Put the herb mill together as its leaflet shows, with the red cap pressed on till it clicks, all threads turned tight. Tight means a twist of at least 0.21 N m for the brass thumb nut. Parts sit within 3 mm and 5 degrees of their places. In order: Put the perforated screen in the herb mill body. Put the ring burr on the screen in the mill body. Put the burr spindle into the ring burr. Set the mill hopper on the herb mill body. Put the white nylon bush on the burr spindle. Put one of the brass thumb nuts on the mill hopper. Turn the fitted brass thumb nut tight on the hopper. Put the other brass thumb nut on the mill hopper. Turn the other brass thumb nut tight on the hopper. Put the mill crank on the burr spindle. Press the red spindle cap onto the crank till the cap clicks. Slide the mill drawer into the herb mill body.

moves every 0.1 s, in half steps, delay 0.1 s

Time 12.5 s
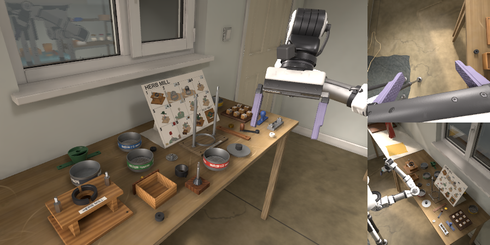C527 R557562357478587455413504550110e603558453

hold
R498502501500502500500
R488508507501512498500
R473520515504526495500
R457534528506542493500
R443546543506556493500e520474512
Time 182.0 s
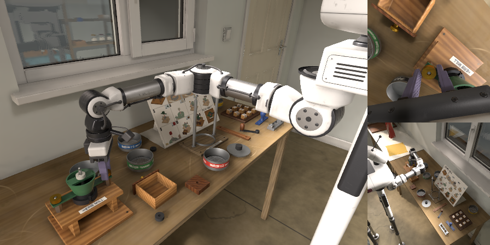C527 R447621395500600500512500401034e521559444

hold
hold
hold
R499500502500508500500
R499500502500544500500e503504503
R499500502500582500500
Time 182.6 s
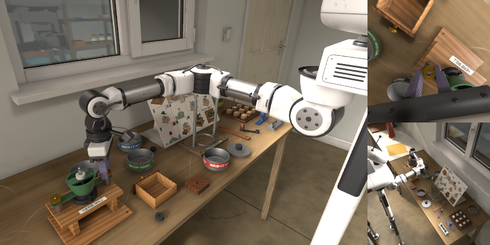C527 R447621394500600500506500400026e521560444

R499500502500602500500
R499500502502606501500
R499500502502604501500
R499500502501604498500
R501500502501604498500
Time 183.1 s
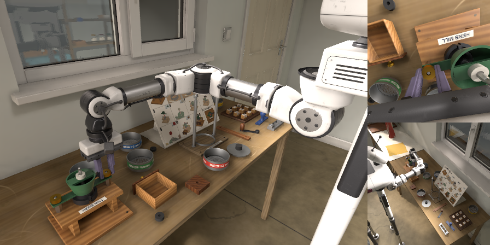C527 R447621394500600500423499436026e522559444

R501500502502604499500e500500500
R501500502502606499500
R499500502502606499500
R499500502502604499500
R499500502501604498500
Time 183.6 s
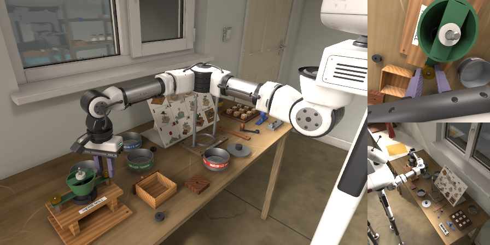C527 R447621395499600500405499530026e522558444

R499500502501604498500
R499500502501604498500
R500500500501604498500
R500500500501604498500
R500500500501604498500
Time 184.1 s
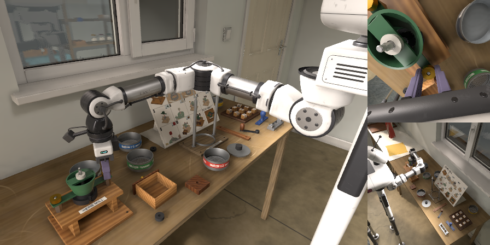C527 R447621394499600500471500596026e522557444

R500500500501604498500
R499500502501604498500
R499500502501604498500
R500500500501604498500e497500497
R500500500501604498500
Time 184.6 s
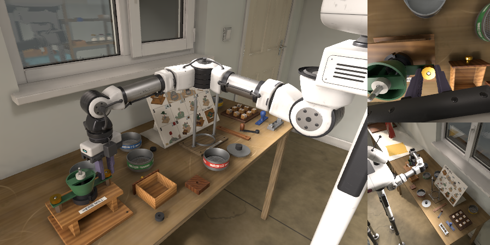C527 R447621394499600500564501577026e522554443

R500500500501604498500
R499500502501604498500
R499500502501602498500
R499500502501604498500
R499500502501604498500
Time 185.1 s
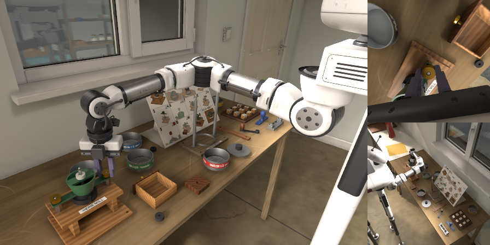C527 R447621394499600500600501490026e522553443

R499500502501596496500
R499500502501560496500
R499500502501522498500
hold
hold
